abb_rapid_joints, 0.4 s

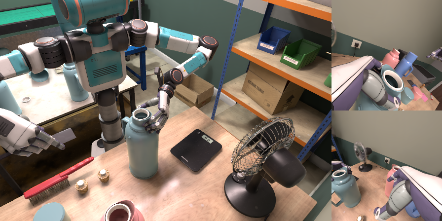R joints 96 78 -71 100 119 -71 15, 476 -298 423, -18 48 -86, 94 34 0, 50, tips 14 0 122, 15 95 121, 6 36 87, -9 32 79, -18 32 70. L joints 71 60 -81 133 31 -25 124, 441 -5 311, -5 -93 -37, -100 6 -1, 67, tips 16 1 123, 21 -79 123, 5 -84 123, -12 -90 119, -28 -102 98. Torso joints 523. Camera 956 -267 881, -61 43 -67, 55 83 3
T_ROB_R: MoveAbsJ [95.6,78.1,-71.2,100.2,118.6,-71.5,14.6], vmax, fine, tool0;
T_ROB_R: g_MoveTo 50.4;
T_ROB_R: Set_thumb [14.4,0.0,122.2];
T_ROB_R: Set_index [15.4,95.0,121.0];
T_ROB_R: Set_middle [6.5,35.8,86.8];
T_ROB_R: Set_ring [-8.9,31.5,78.8];
T_ROB_R: Set_little [-18.2,32.2,70.4];
T_ROB_L: MoveAbsJ [70.6,60.1,-81.3,133.3,30.9,-24.6,123.6], vmax, fine, tool0;
T_ROB_L: g_MoveTo 67.2;
T_ROB_L: Set_thumb [16.1,0.8,122.6];
T_ROB_L: Set_index [21.4,-78.7,123.3];
T_ROB_L: Set_middle [4.7,-84.2,123.2];
T_ROB_L: Set_ring [-12.5,-90.5,119.2];
T_ROB_L: Set_little [-27.9,-101.7,98.3];
Set_torso [523.0];

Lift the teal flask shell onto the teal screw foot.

T_ROB_R: MoveAbsJ [95.6,78.2,-71.2,100.1,118.6,-71.5,14.6], vmax, fine, tool0;
T_ROB_R: g_MoveTo 50.2;
T_ROB_R: Set_thumb [14.5,0.1,122.2];
T_ROB_R: Set_index [15.5,95.3,121.0];
T_ROB_R: Set_middle [6.5,35.8,86.9];
T_ROB_R: Set_ring [-9.0,31.7,77.7];
T_ROB_R: Set_little [-17.9,32.5,71.0];
T_ROB_L: MoveAbsJ [62.4,58.1,-73.8,138.7,19.4,-39.5,134.0], vmax, fine, tool0;
T_ROB_L: g_MoveTo 51.6;
T_ROB_L: Set_thumb [13.3,-6.3,122.6];
T_ROB_L: Set_index [20.4,-73.6,123.3];
T_ROB_L: Set_middle [3.9,-82.8,122.8];
T_ROB_L: Set_ring [-12.6,-89.0,119.6];
T_ROB_L: Set_little [-27.9,-101.8,98.6];
